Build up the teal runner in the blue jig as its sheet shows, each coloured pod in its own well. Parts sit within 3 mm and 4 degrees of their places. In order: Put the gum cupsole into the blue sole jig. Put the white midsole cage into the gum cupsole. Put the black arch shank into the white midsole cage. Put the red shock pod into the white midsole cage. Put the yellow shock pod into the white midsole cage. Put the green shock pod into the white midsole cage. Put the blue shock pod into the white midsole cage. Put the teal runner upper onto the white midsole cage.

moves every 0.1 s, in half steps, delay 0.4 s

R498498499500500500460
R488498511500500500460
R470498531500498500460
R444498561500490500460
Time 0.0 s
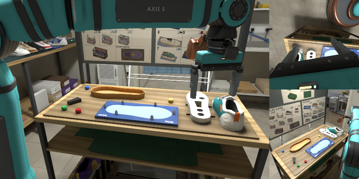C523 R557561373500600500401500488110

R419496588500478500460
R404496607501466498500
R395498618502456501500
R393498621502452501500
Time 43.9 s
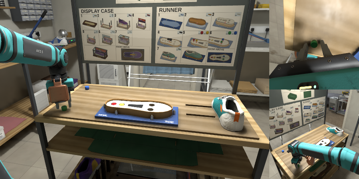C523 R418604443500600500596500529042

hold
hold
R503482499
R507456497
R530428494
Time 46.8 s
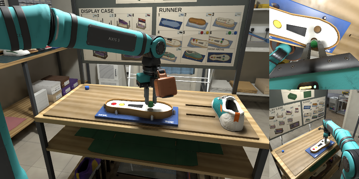C523 R517591424500600500596500529023

R498534499
R498524499
hold
hold
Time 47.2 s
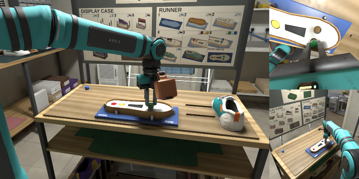C523 R517594424500600500596500529023

hold
hold
R498498496
hold
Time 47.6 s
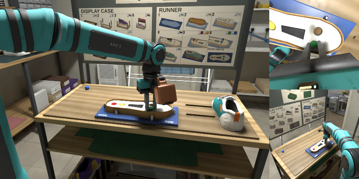C523 R517598424500600500596500529023

R496498495
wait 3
R498498496500500500510
R498498496500500500507
hold
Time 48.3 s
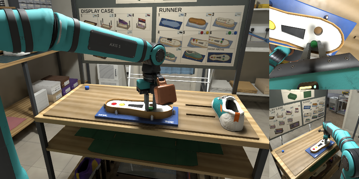C523 R517598424500600500596500529023

R498496499
R498494499
R496478502
R488462507
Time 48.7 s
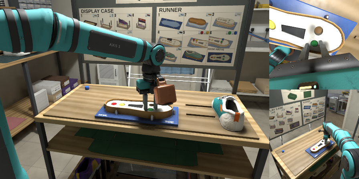C523 R517598423500600500596500529030

R465452532500498500500
R436452558500494500500
R409462584500488500500
R394472600502482501500
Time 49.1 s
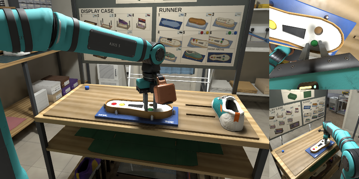C523 R516595424500600500596500529030

R384480608502478501500
R382486612502476501500
R379490612502476501500
R379494612502478501500
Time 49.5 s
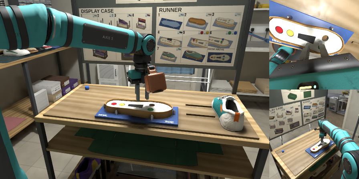C523 R504589436501600499594500534030

R378496614502478501500
R378496614502476501500
R378498614502476501500
R379500612502476501500
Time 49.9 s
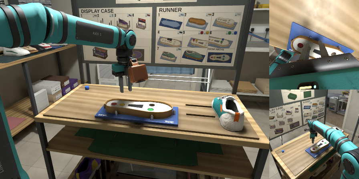C523 R485587454501600499589500546030

R379502612502478501500
R381506613501476503500
R378508614501476503500
R380512615501478503500
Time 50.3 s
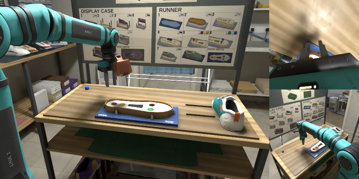C523 R466587473501600499582499557030

R382520612502480501500
R389528604502482501500
R410536582
R436540558
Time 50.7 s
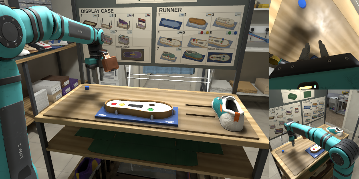C523 R447588492501600499574500567030

R463530531
R481516514
hold
hold
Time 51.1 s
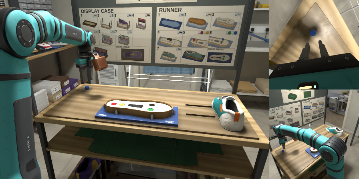C523 R432594507501600499569500573030

hold
hold
hold
hold
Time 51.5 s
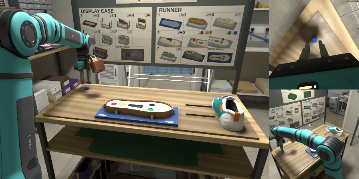C523 R429596509500600500568500573030

R503498499
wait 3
R498496499
hold
hold
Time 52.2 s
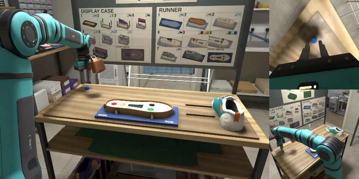C523 R430596509500600500568500573030

R499518497502500501511
R499536497
R499544497
R499538497
R499524497
hold
R498502499
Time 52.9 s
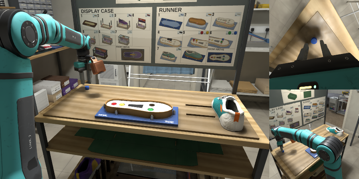C523 R430600509500600500568500573041

hold
hold
hold
R499496497500500500473
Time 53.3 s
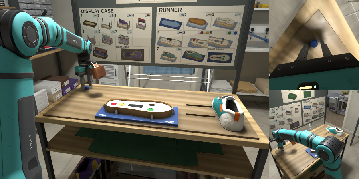C523 R430604509500600500568500573041

hold
hold
hold
R499494497
R503472495500498500500
